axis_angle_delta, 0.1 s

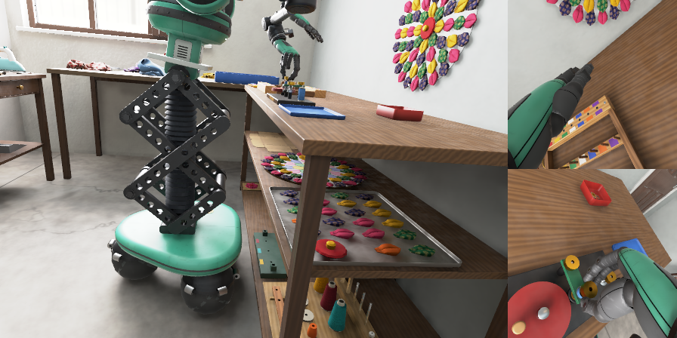R 374 86 899, 0 1 -100, 63 -78 -1, 22, tips 14 28 124, 25 64 125, 6 66 126, -10 43 56, -22 42 51. L 471 393 1053, 0 0 -100, -100 0 0, 29, tips 56 -104 74, 27 -143 97, 5 -153 102, -18 -145 97, -39 -121 88. Base. Camera 145 -1160 916, 10 94 -31, 99 -7 9

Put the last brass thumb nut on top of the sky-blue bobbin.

right position: -0.1 0.0 0.0; rotation: -0.13 0.59 0.80 0.2; gripper: 2.6; thumb: 0.0 -0.2 0.0; index: 0.0 0.2 0.0; middle: 0.0 0.2 0.0; ring: -0.1 0.0 0.0; little: 0.1 -0.1 0.1
left position: -0.1 0.0 0.1; gripper: 3.0; thumb: 0.0 0.0 0.0; index: 0.0 -0.1 0.0; middle: 0.0 0.0 0.0; ring: 0.0 0.0 0.0; little: 0.0 -0.2 -0.3
base: 0.0 0.0 0.0
